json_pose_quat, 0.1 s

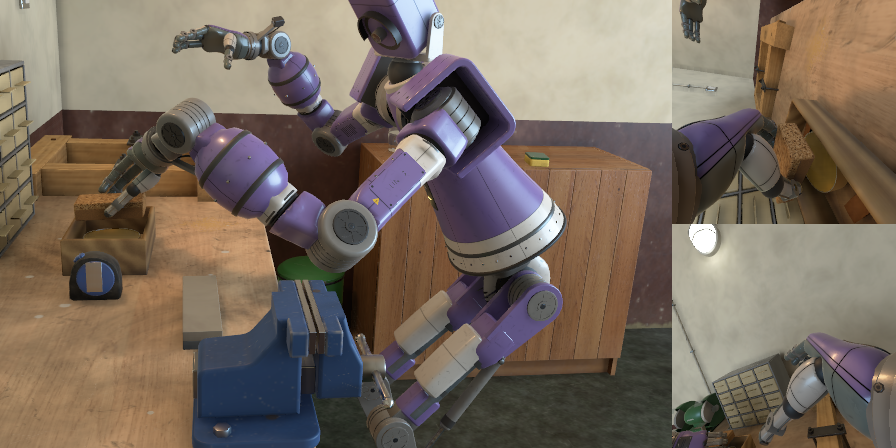R 500 -241 312, 37 86 -35, 89 -22 41, 96, tips 15 -12 123, 21 106 124, 4 106 125, -13 107 122. L 644 198 91, 69 0 -73, 0 100 0, 57, tips 16 -11 124, 21 -82 125, 4 -82 125, -13 -77 122. Camera 484 1456 438, -16 -94 -29, -99 16 5
{"right": {"position": [0.500, -0.241, 0.312], "rotation": [0.200, -0.569, -0.591, -0.535], "gripper": 0.096, "thumb": [0.015, -0.012, 0.123], "index": [0.021, 0.106, 0.124], "middle": [0.004, 0.106, 0.125], "ring": [-0.013, 0.107, 0.122]}, "left": {"position": [0.644, 0.198, 0.091], "rotation": [0.371, 0.000, 0.929, 0.001], "gripper": 0.057, "thumb": [0.016, -0.011, 0.124], "index": [0.021, -0.082, 0.125], "middle": [0.004, -0.082, 0.125], "ring": [-0.013, -0.077, 0.122]}}

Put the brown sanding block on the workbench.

{"right": {"position": [0.500, -0.240, 0.312]}, "left": {"position": [0.644, 0.198, 0.098], "gripper": 0.042, "thumb": [0.016, -0.033, 0.121], "index": [0.020, -0.069, 0.124], "middle": [0.005, -0.073, 0.124], "ring": [-0.012, -0.075, 0.122]}}
